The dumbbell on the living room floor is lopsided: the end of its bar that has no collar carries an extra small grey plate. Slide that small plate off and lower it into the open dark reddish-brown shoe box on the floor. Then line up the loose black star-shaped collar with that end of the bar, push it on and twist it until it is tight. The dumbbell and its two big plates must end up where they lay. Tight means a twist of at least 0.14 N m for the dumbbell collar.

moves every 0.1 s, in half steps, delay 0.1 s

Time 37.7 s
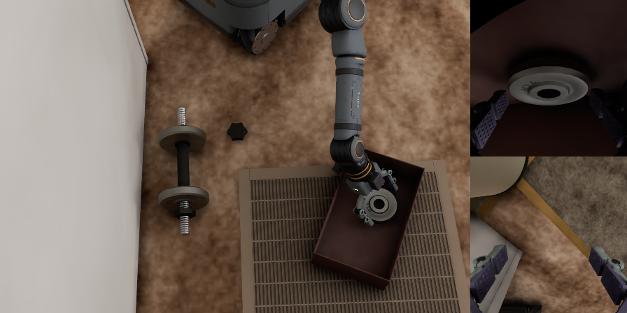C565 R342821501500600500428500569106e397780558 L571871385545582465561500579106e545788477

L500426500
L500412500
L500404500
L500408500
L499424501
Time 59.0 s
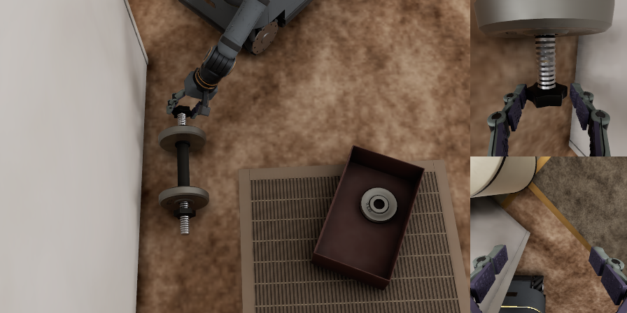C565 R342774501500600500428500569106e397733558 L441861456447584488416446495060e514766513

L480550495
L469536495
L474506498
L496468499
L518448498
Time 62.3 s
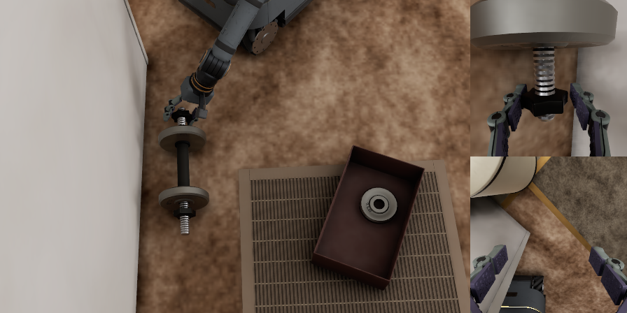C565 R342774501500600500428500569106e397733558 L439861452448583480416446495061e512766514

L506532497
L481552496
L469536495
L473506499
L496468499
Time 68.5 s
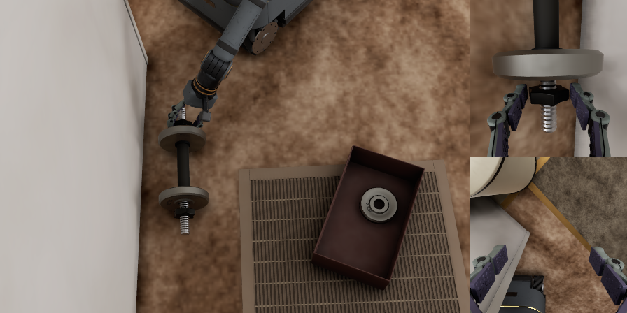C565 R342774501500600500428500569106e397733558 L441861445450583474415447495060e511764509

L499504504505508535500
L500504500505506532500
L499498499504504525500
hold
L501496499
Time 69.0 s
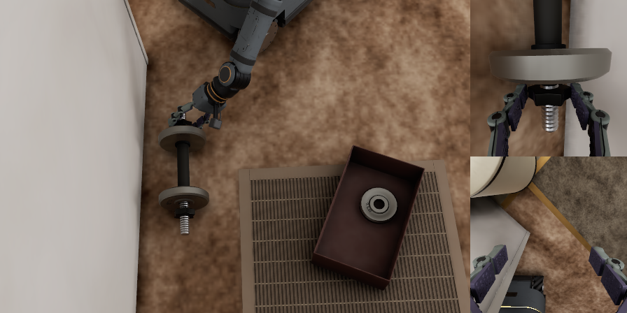C565 R342774501500600500428500569106e397733558 L441862445432571480429430496060e510762503

hold
hold
hold
L499498501500500500460
L499498501500500500460
L499496501500500500460
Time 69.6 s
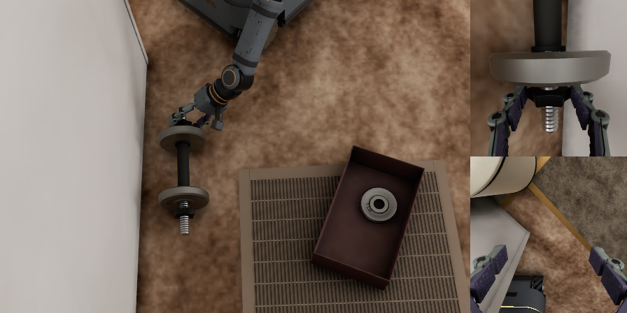C565 R342774501500600500428500569106e397733558 L441862445430569480430428496054e509762502

L501496501500500500460
L501496501500500500490
L501496501500500500490
L501498501499500501490
L501504501500500503500
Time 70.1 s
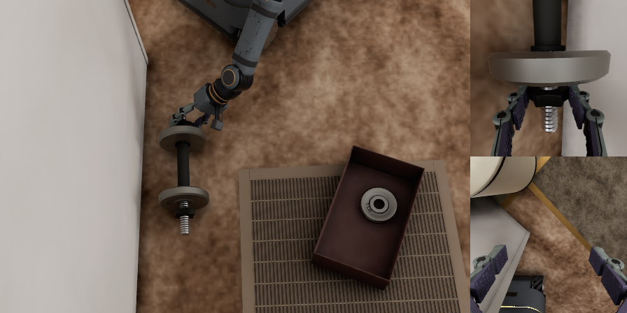C565 R342774501500600500428500569106e397733558 L441862445430569480430428496052e509762502

L499508504501502499500
L499510504502502483500
L499510504503502467500
L502508504503500459500
L502508504503500456500
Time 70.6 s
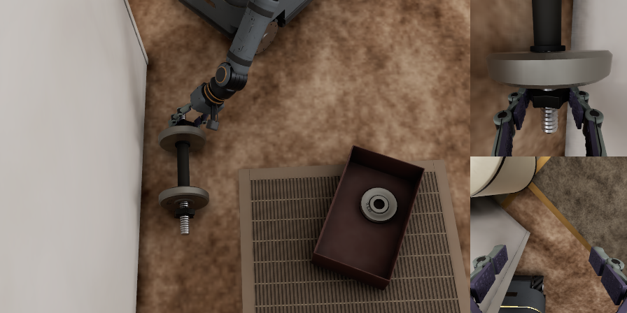C565 R342774501500600500428500569106e397733558 L440862445441579482421439495051e508762503

L499508504502500455500
L499508504502500455500
L499508504503500456500
L499508504503502456500
L500508503503502456500
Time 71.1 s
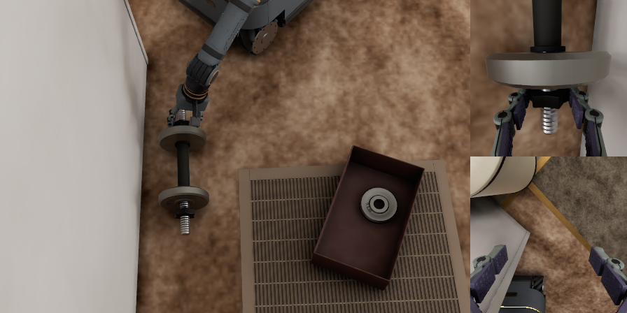C565 R342774501500600500428500569106e397733558 L440862445472594482405470494051e499760504

L502508504503502459500
L502502504503502473500
L503496506
hold
hold
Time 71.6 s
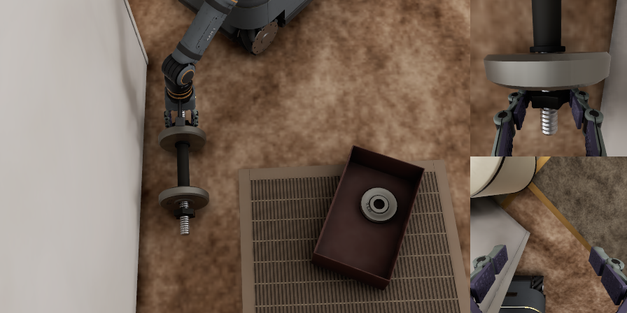C565 R342774501500600500428500569106e397733558 L439863445490598483401489494051e490755499

hold
hold
L502496504501500499524
hold
hold
hold
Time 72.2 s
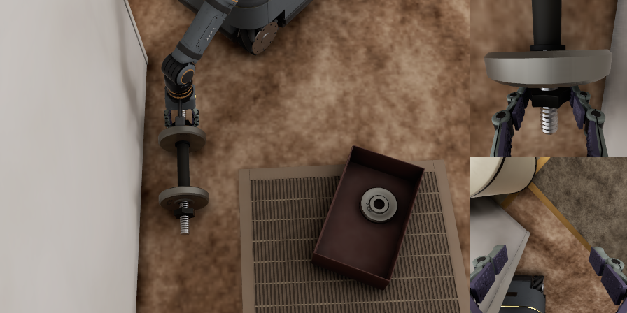C565 R342774501500600500428500569106e397733558 L439862445490598484401489494058e490755499

hold
hold
L500492500
L501476501
L503456506
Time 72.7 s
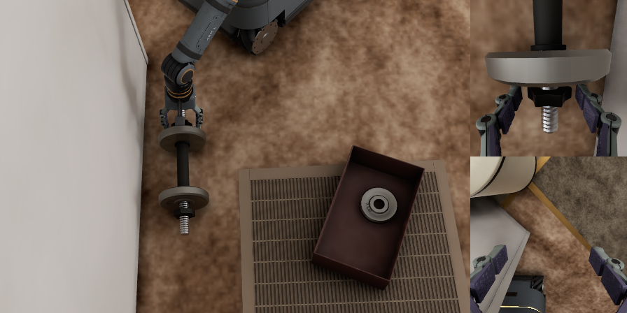C565 R342774501500600500428500569106e397733558 L439861445490598484401489494075e491756501

L506436508
L506422508
L504410507
L503402506
L503400506
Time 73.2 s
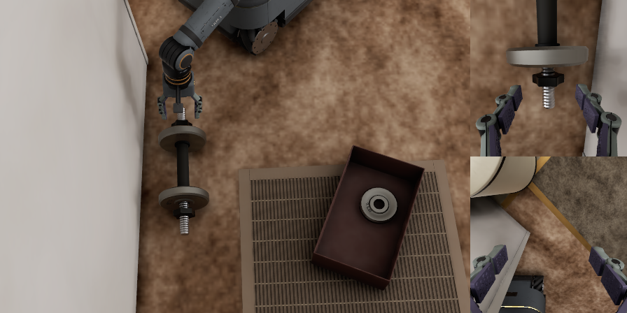C565 R342774501500600500428500569106e397733558 L441846447490598484401489494075e499762510

L503404506
L502420504
L500440503
L500468500
L500486500
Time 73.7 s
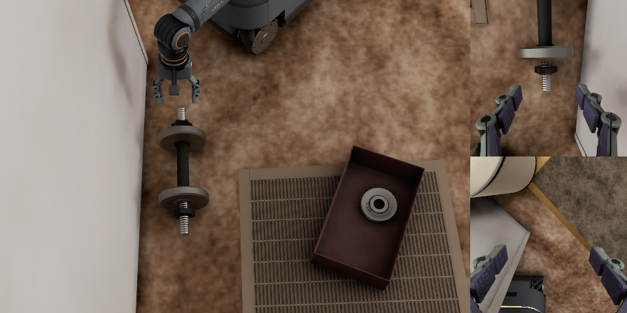C565 R342774501500600500428500569106e397733558 L441828448490598484401489494075e503764515

L500496500
hold
hold
hold
hold
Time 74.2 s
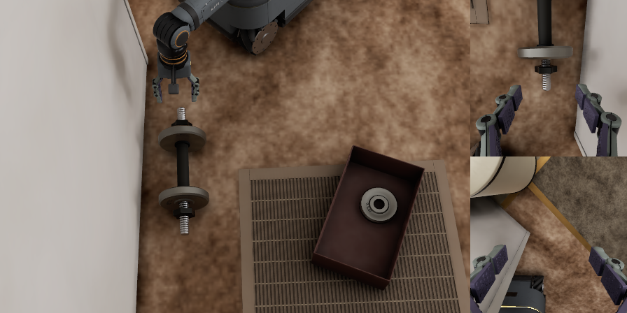C565 R342774501500600500428500569106e397733558 L441827447490598484401489494075e503764515

hold
hold
hold
hold
hold
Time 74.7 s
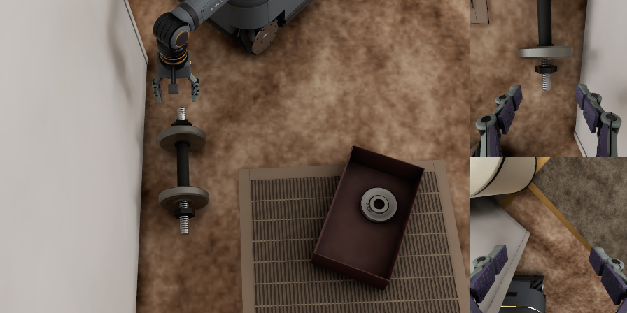C565 R342774501500600500428500569106e397733558 L441827447490598484401489494075e503764515

done
